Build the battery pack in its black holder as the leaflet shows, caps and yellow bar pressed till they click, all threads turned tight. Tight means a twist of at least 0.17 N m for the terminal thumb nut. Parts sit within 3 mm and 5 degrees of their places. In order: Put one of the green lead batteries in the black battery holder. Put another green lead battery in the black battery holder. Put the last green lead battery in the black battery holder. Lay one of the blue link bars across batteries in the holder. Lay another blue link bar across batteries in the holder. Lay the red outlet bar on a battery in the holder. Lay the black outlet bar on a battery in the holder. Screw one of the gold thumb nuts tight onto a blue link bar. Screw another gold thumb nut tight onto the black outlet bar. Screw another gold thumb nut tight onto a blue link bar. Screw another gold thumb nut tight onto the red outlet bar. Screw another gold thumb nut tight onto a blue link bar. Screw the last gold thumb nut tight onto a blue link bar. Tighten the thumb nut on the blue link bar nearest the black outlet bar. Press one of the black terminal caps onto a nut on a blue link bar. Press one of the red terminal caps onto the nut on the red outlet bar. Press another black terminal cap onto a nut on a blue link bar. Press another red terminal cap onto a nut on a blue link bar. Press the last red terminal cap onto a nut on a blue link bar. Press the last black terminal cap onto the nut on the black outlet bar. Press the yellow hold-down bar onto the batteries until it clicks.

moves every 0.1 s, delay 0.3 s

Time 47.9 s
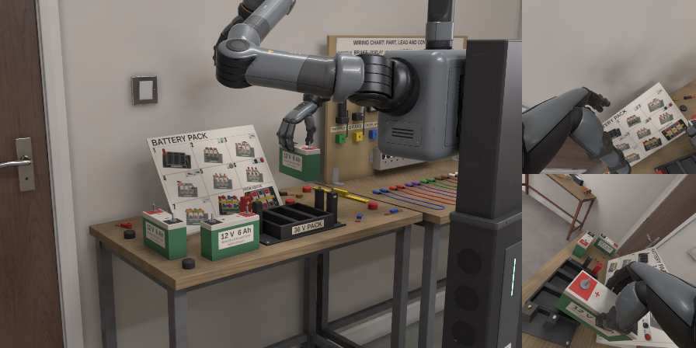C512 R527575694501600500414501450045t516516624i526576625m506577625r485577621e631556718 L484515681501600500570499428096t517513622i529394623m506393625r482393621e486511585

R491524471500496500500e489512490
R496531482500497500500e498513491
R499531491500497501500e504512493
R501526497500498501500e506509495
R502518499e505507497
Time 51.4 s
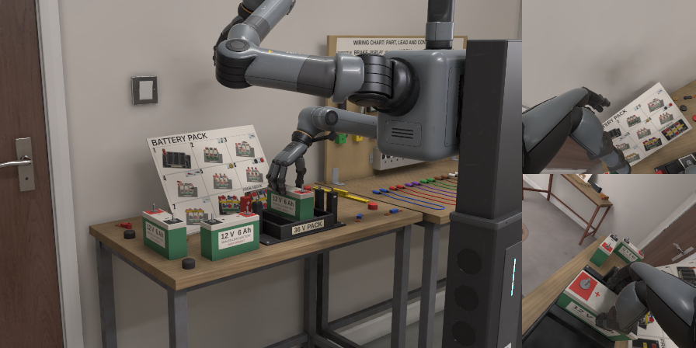C512 R520603670500600500421500438045t516516624i526576625m506577625r485577621e624567710 L484515681501600500570499428096t517513622i529394623m506393625r482393621e486511585

R501499499
R501499499
R502499499
R502499499
R501499499501500500500
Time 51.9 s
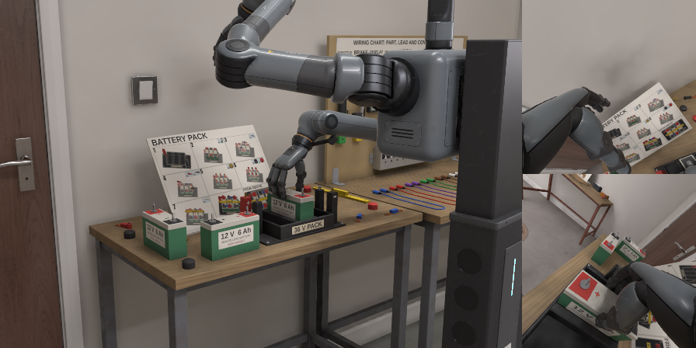C512 R520606670500600500421500439045t516516624i526576625m506577625r485577621e624568709 L484515681501600500570499428096t517513622i529394623m506393625r482393621e486511585

R501499499
R502498500
hold
hold
R501494500
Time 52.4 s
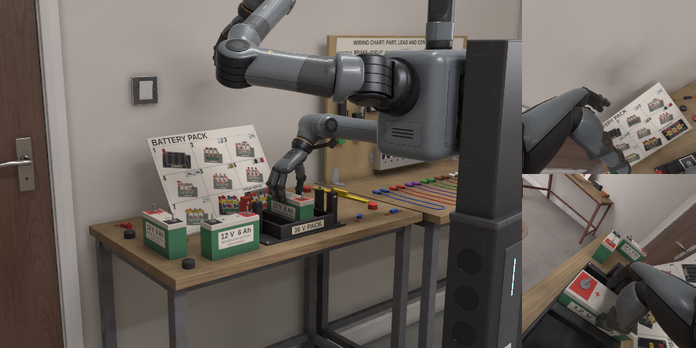C512 R520608670500600500421500439045t516516624i526576625m506577625r485577621e624569709 L484515681501600500570499428096t517513622i529394623m506393625r482393621e486511585

hold
hold
hold
R501494499
hold
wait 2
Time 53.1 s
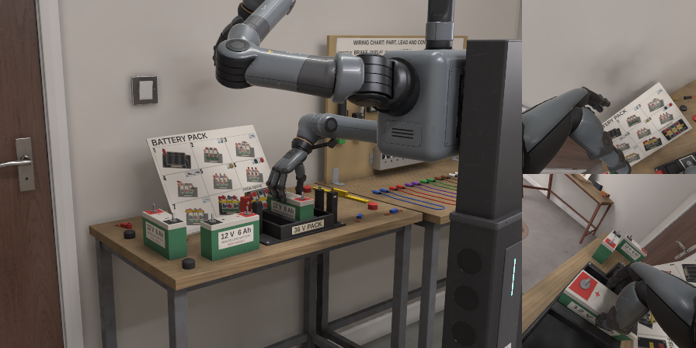C512 R520608670500600500421501439045t516516624i526576625m506577625r485577621e624569709 L484515681501600500570499428096t517513622i529394623m506393625r482393621e486511585

Rt504541487i498476494m500486496 L501500498m500501500r500501500
R501499499t502520496i499488498m500493498r500497499 L496508492500504500500t500495502i499506501m500506500r501506500
Rt500499500i500501500m500500501r500501500 L490518485500508500500t500489502i499511501m500512500r501512500
R502501500m500501500 L483528478500514500500i499511501m500512500r501512500
R502503500t500499500i500501500m500501500r500502500 L477536473500519500500i500505500m500505500r500505500
Rt500499500i500501500m500502499r500502500 L473542469500523500500t500497500i500504500m500504500r500504500
Rt500497500i500503500m500503500r500503500 L472543468500526500500t500497500
Rt500492499i501508499m500508499r499506500 L472544468500529500500
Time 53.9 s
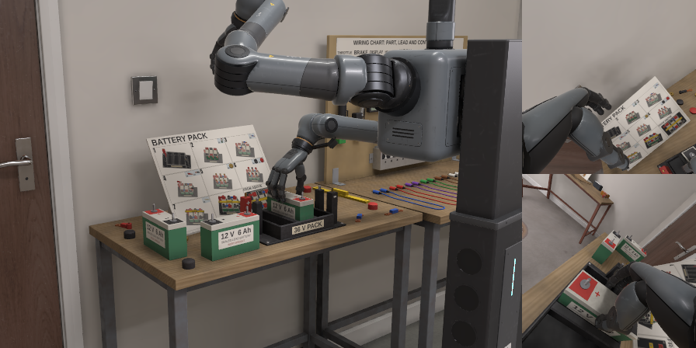C512 R520608670500600500421500438049t516513624i526578625m506579626r485579621e624569708 L479522675500600499560499420083t517503624i528405625m506404625r483404621e486516575

Rt500496500i501507500m500506500r500504500 L472544468500531500500t500492501i500505501m500502500
R500500501t500499500i500503500m500502500r500501500 L472544468500531500500t500500499i500501500m500501500
R500498501t501502500i500498500m500497500 L472545468500532500500t500496500i500503500m500502500
R500488500i500496500 L472545468500533500500t500488500i500507500m500505500e500517502
R502478501t500502500 L472545468500533500500t500502500i500498500m500499500e498518509
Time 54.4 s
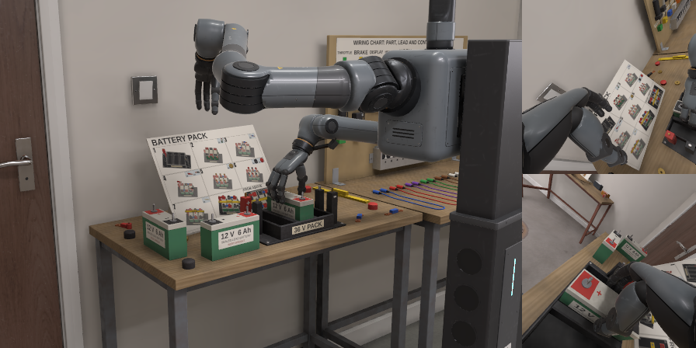C512 R520609670500600500421500438061t516508624i527586624m506586625r484584621e624569708 L464547657500600499513499401073t517498624i528409625m506408625r483408621e491523552

R509473509t500501500 L472544468500531500500m500498500
R519473518 L473544469499530501500
R531481527 L475543470499527501500
R540490535 L476541473499524501500
R543496538 L480537476499520501500
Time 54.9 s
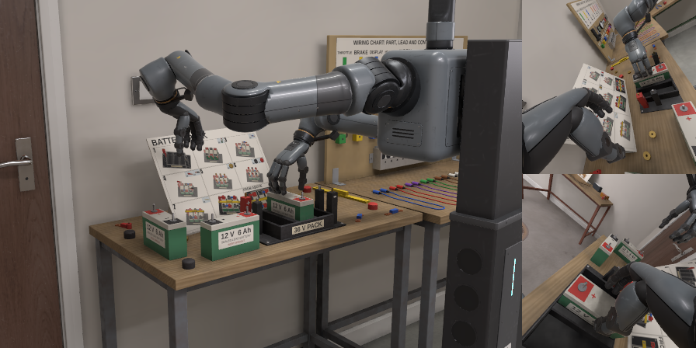C512 R522600672500600501421500438056t517510624i527583625m506583625r484583622e625566711 L449571639501600501454501411069t517495624i527411625m506409625r483408621e491532553

R543497538 L483532481499515501500
R543498538500501500500 L489527487499510501500
R543498538 L494522493499506501500
R541498536 L498512497
R538498533 L499503500
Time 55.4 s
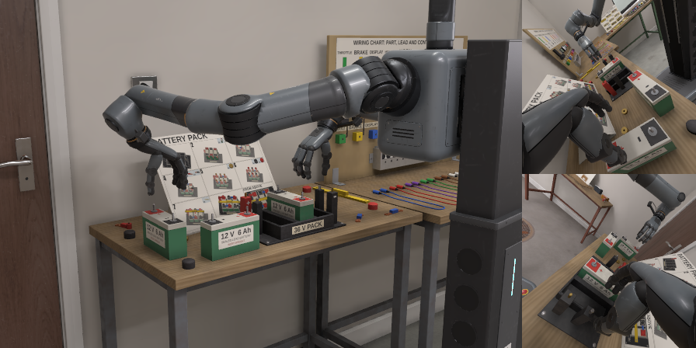C512 R542595690500600500421500439056t517510624i527583625m506583625r484583622e648560716 L437593625501600501422502437073t517499624i528409625m506408625r483408621e489540567

R534500529
R529502525
R522504520
R516505515
R509504508
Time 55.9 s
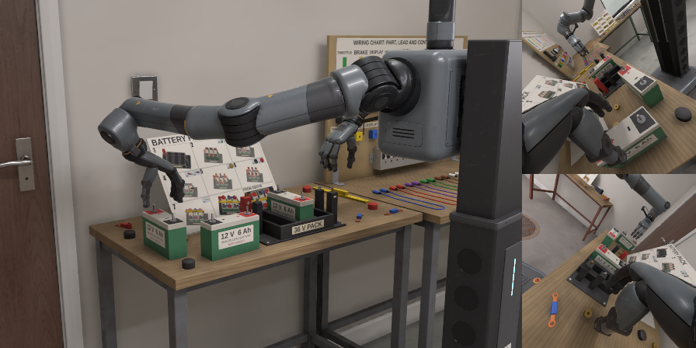C512 R563594709499600500421499439056t517510624i527583625m506583625r484583622e670550714 L435599623500600500419501441073t517499624i528409625m506408625r483408621e489542571

hold
hold
R499500500
L500501500t500499500i500501500m500503500r500503500
L500508500t500496500i500504500m500505500r500505500
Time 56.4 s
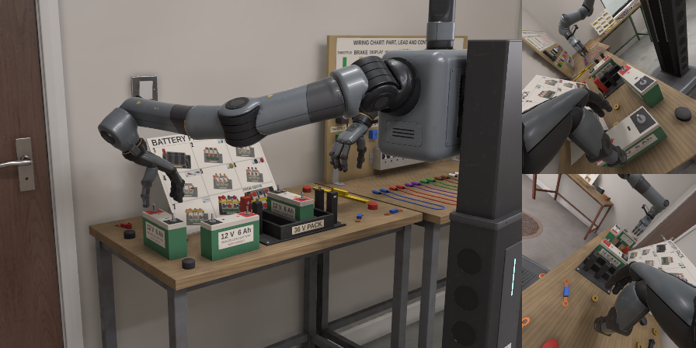C512 R570596715499600500421500439056t517510624i527583625m506583625r484583622e675548713 L435599623500600500419500441073t517499624i528409625m506408625r483408621e489542571

L501515500500499500500m500504500
L501520500t500496500
L500521500t500497500m500502500
L500517500t500487500i500507500m500505500
L500512500t500499500i500501500m500501500
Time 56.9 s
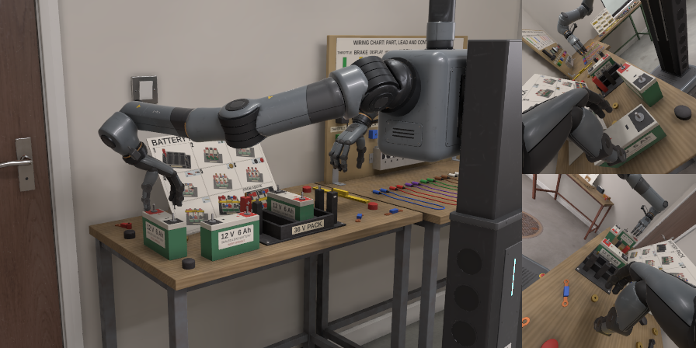C512 R570596716500600500421500439056t517510624i527583625m506583625r484583622e675548713 L435603623500600500419500441067t517496624i527412625m506412625r484412621e489543572

L500507500m500498500
Lm500497500
hold
Li500499500
Lt500498500i500501500m500503500r500503500
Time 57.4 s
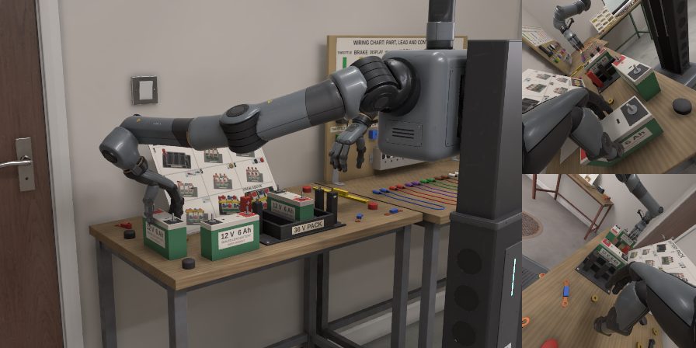C512 R570596715500600500421500439056t517510624i527583625m506583625r484583622e675548713 L435611623500600500420500441059t517490624i527415625m506414625r484413621e490546575

Lt500493500i499507500m500509500r501508500
Lt500489500i499511500m500512500r501512500
Lt500490500i499511500m500512500r501512500
Lt500490500i499508500m500499500
Lt500494499i500503499m500502499r500501500
Lt501477496i499511498m500506498r500503499
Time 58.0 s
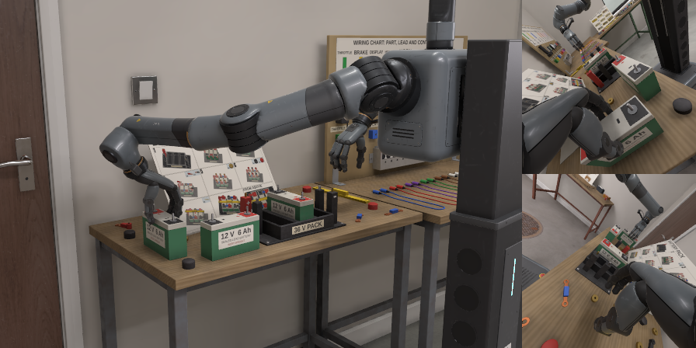C512 R570596715500600500421500439056t517510624i527583625m506583625r484583622e675548713 L435611623500600500419500441048t517486624i526421625m506421625r485421621e490546575

Lt503463489i498520495m500512497r500506499
Lt504460487i498523494m500513496
Lt504459486i498526493m500516496
Lr500507499
hold
Li498525494
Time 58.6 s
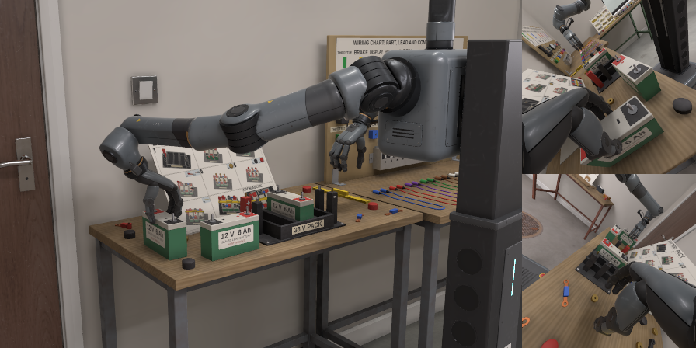C512 R570596716500600500421500439056t517510624i527583625m506583625r484583622e675548713 L435611623500600500419500441045t517483624i526423625m506422624r485422621e490546575

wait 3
L500499500
L500497500
L500494499
L500488499
L500481500
L501470501
L505461503e497485487
L512449510500500501500
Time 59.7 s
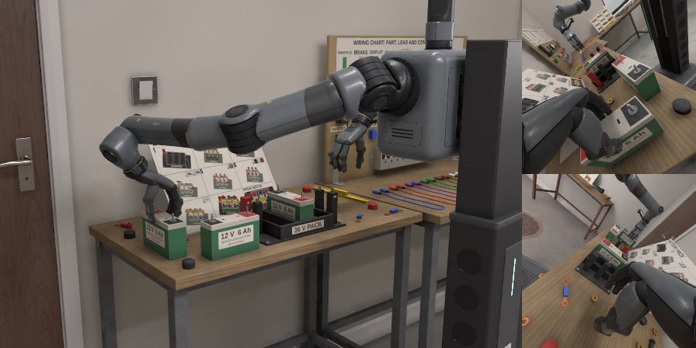C512 R570596716500600500421500439056t517510624i527583625m506583625r484583622e675548713 L435611622501600500420500441045t517484624i526423625m506422625r485422621e490546574

L520446518
L527455525
L533467530
L537475533
L539479534e500499498
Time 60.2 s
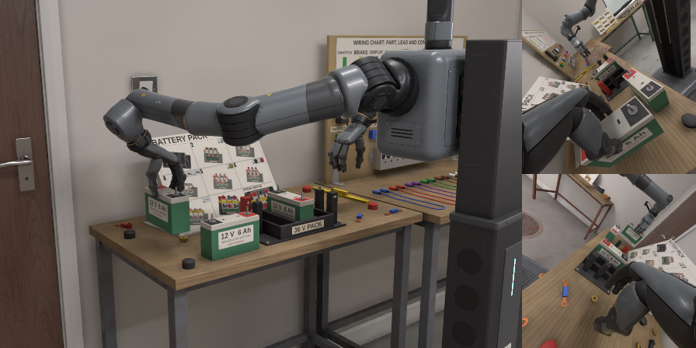C512 R570596715500600500421500439056t517510624i527583625m506583625r484583622e675548713 L439592627500600500420500441045t517484624i526423625m506423625r485422621e489540567

L541481532e500499499
L543480529501499500500e500499499
L545480525e501500497
L548481521e501500496
L549481517e501498494
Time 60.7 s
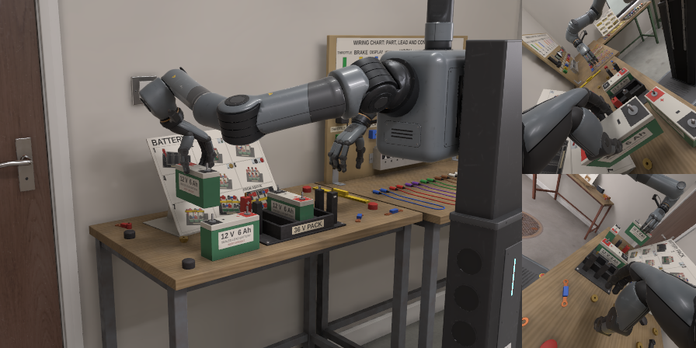C512 R570596716500600500421500439056t517510624i527583625m506583625r484583622e675548713 L458582645500600499420499441045t517484624i526423625m506423625r485422621e489540564

L550482513e500496496
L551486510500499500500e501499495
L551493509e501502498
L545508508e502507498
L537523506e504513499
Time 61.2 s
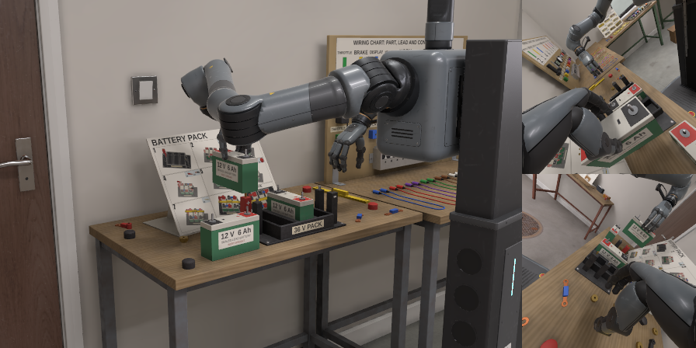C512 R570596716500600500421500439056t517510624i527583625m506583625r484583622e675548713 L483575656500600500420500440045t517484624i526423625m506423625r485422621e490539562

L524533504e505516498
L512535502e505514499
L504530500e504512499
L502521500e503508499
R502499499 L501508500e502505500
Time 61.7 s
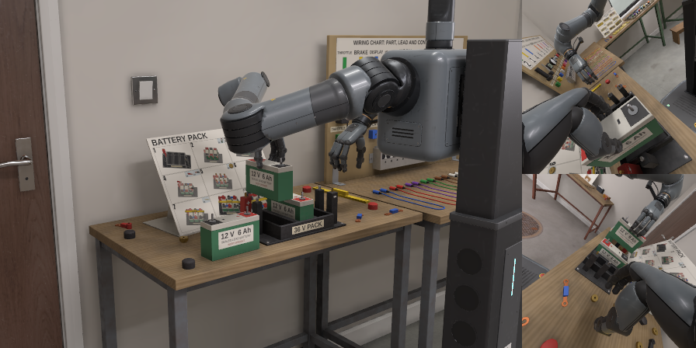C512 R570596716500600500421500439056t517510624i527583625m506583625r484583622e675548713 L505585660500600499421500439045t517484624i526423625m506423625r485422621e492545561

hold
L502493499
hold
hold
hold
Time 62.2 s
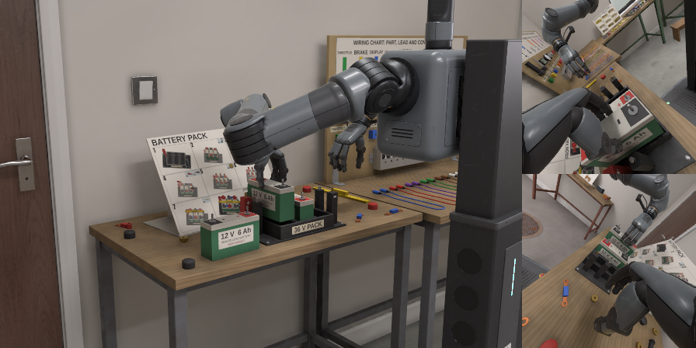C512 R570596716500600500421500439056t517510624i527583625m506583625r484583622e675548713 L506598661500600499421500439045t517484624i526423625m506423625r485422621e493550561

L501492499
hold
hold
hold
L502494499
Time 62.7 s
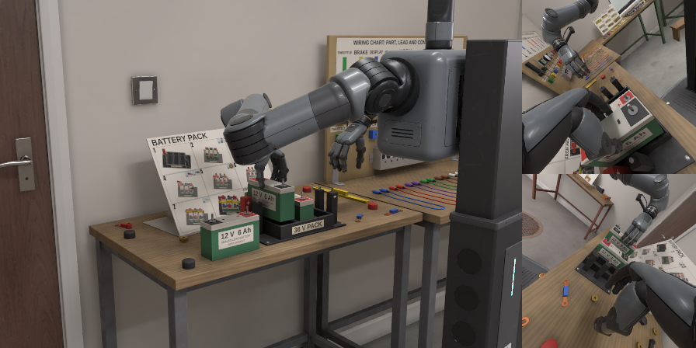C512 R570596716500600500421500439056t517510624i527583625m506583625r484583622e675548713 L506597660500600499420500439045t517484624i526423625m506423625r485422621e493550561

L504495499
L504497499
L503498499
L501499499
L501499499
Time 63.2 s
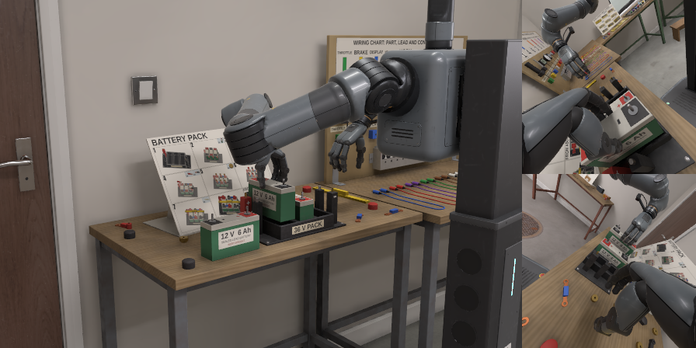C512 R570596716500600500421500439056t517510624i527583625m506583625r484583622e675548713 L507598660500600500420500439045t517484624i526423625m506423625r485422621e494550561

L501499499
L502499499
L502499499
L502500499
L502500499
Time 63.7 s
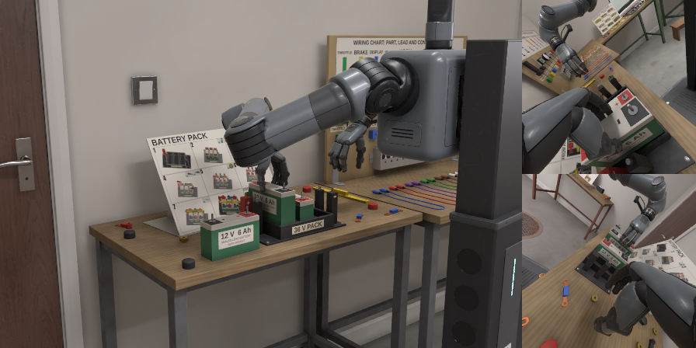C512 R570596716500600500421500439056t517510624i527583625m506583625r484583622e675548713 L507600660500600500421500439045t517484624i526423625m506423625r485422621e494551561

L502499499
L502499499
L501499500
L501499500
L502498499
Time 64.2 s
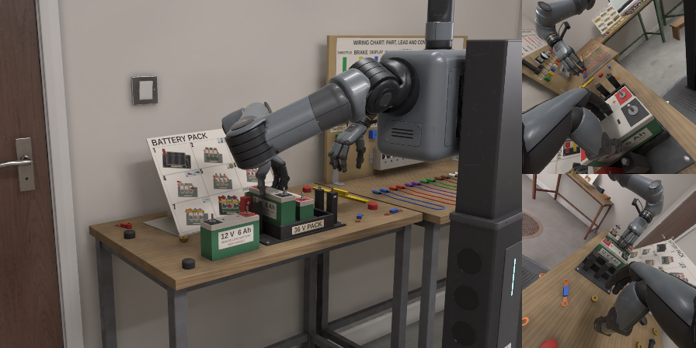C512 R570596716500600500421500439056t517510624i527583625m506583625r484583622e675548713 L507604660500600500420500439045t517484624i526423625m506423625r485422621e495552561

L502498499
L501499499
L501500499
L502499499
L502499499e499499500
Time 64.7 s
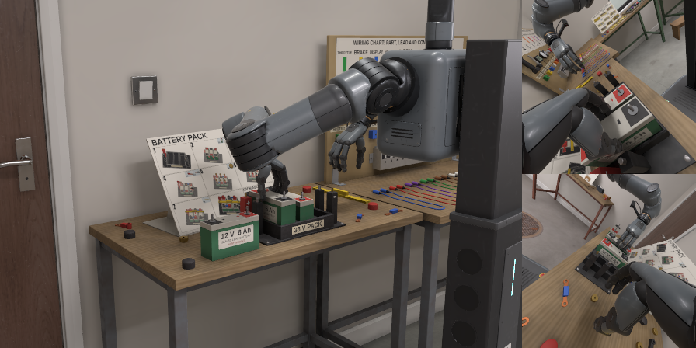C512 R570596716500600500421500439056t517510624i527583625m506583625r484583622e675548713 L507607660500600500421500439045t517484624i526423625m506423625r485422621e495553561

L502500499e499499500
L502500499e500500501
Le500500501
hold
hold
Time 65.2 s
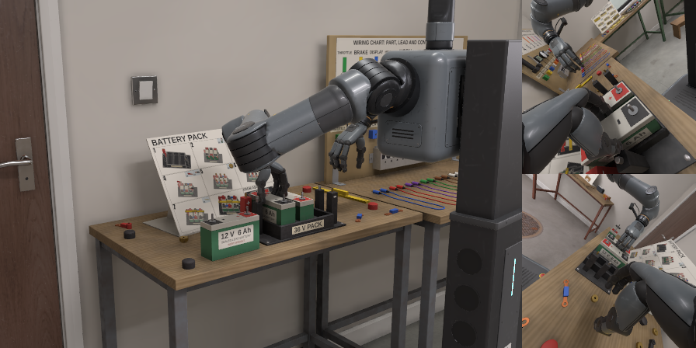C512 R570596715500600500421500439056t517510624i527583625m506583625r484583622e675548713 L507608660500600501421501439044t517484624i526424625m506423625r485423621e495554561

hold
L502506500t502478496i499513498m500507499r500503499
Lt501500500i500501500m500499500r500501500
L501505499t500501500i500499500r500499500
L501504499t500501500i500498500m500497500r500498500
Lt500501500i500497500m500495500r500497500
Lt500502499i500497500m500494500r500496500
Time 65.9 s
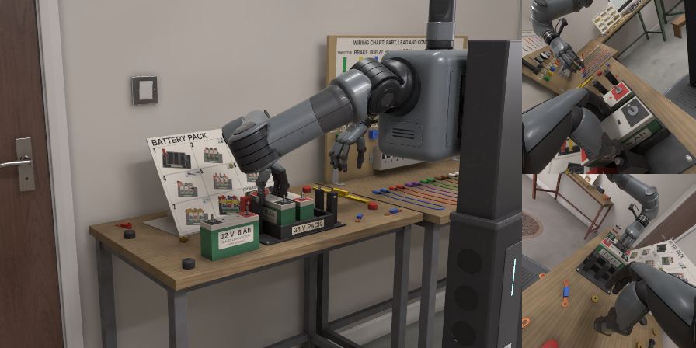C512 R570595715500600500421500439056t517510624i527583625m506583625r484583622e675548713 L507609660500600502421501439045t517486624i526424625m506424625r485423621e496554561

Lt500509499i501493500m500487500r499492500
Lt500509499i501493500m500485500r500495500
L501504499t500509499i501492499m500484500
L501501499i501492499m500483500
L502491499t499511499i501492499m500482500r500497500
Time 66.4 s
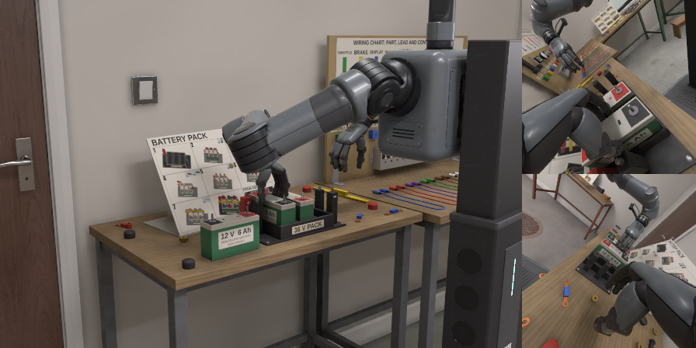C512 R570596715500600500421500439056t517510624i527583625m506583625r484583622e675548713 L507609660500600501420501439047t517486624i527420625m506424624r484419621e495554561

L501479497498502501500t499512499m500483500
L493475486498511501500t499508500m500493500r500501500
L484477475499522500500t500498501i500503501m500507501r500502500
L480485469499529500500t500495501i499506501m500512501
L479493468499533500500
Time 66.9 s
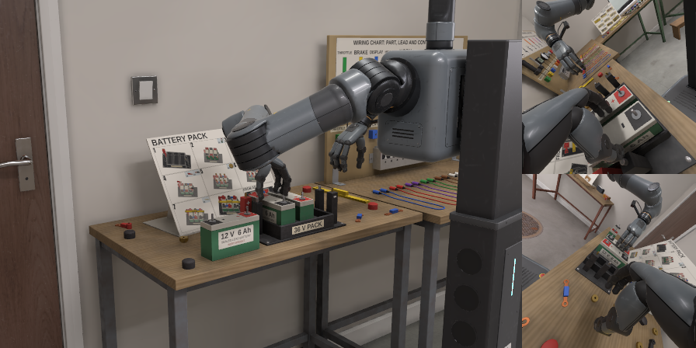C512 R570596716500600500421500439056t517510624i527583625m506583625r484583622e675548713 L507604660500600501420500440068t516493623i527412624m506406624r484415621e495552561

L480497470499534500500t500497500m500506500
L481498471499535500500e495490507
L481499471498535500500e495489507
L481500471498534500500e494483505
L481500470499534500500e493474502
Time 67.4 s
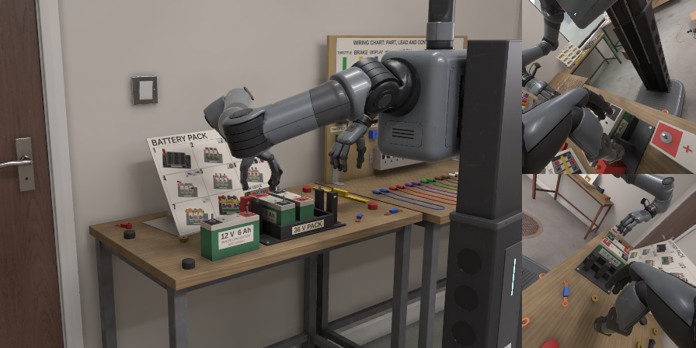C512 R570596715500600500421500439056t517510624i527583625m506583625r484583622e675548713 L497596645499600501401500490058t516491624i527417625m506416625r484417621e492546561

L480500469499534500500e494470498
L479501468498533500500e495468498
L479503468498530500500e498472493
L484508476499521500500e500485494
L491513485499512500500
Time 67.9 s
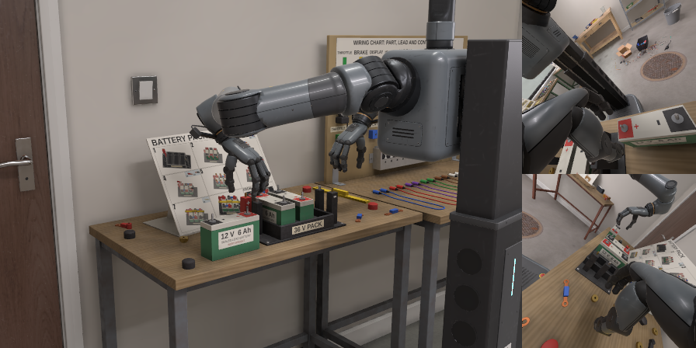C512 R570596715500600500421500439056t517510624i527583625m506583625r484583622e675548713 L487595629500600501415499552056t517490624i527417625m506417625r484417621e489535562

L496510492499505501500
hold
L500501500500500500500
hold
hold
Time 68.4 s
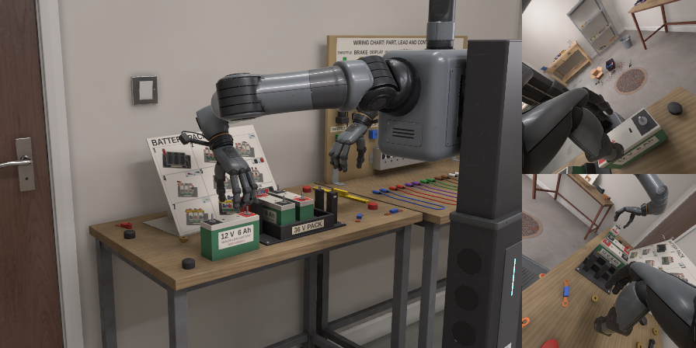C512 R570596715500600500421500439056t517510624i527583625m506583625r484583622e675548713 L480599618500600500437500578056t517490624i527417625m506417625r484417621e489528560

hold
hold
L500500500
L499501500
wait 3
L501508501t500504500i500496500m500496500r500496500
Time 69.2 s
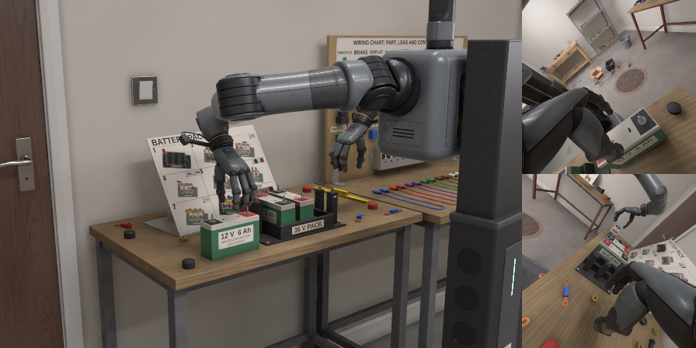C512 R570596715500600500421500439056t517510624i527583625m506583625r484583622e675548713 L479599618500600500437500578056t517490624i527417625m506417625r484417621e489528560

L501516502
L500520502
L499521501
L500518500
L501512500
